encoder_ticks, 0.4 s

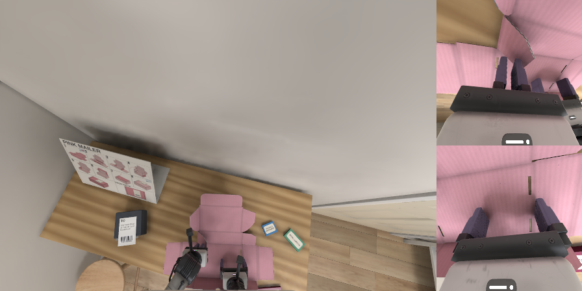R joints -46 -2 -26 81 -72 -27 76, 15 -68 22, 47 0 -88, 0 -100 0, 88. L joints -39 8 -30 98 -14 -45 35, 81 79 54, 22 -16 -96, -2 -99 16, 12. Torso joints 734. Base. Head 0 69. Camera 216 0 977, 36 0 -93, 0 -100 0
1525,2029,1749,2972,1229,1743,2912,88,1605,2138,1710,3164,1888,1530,2447,12,734,0,0,2048,2048,2830

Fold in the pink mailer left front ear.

1533,2028,1750,2951,1220,1749,2923,88,1517,2283,1721,3329,2114,1417,2402,12,733,0,0,2048,2047,2830
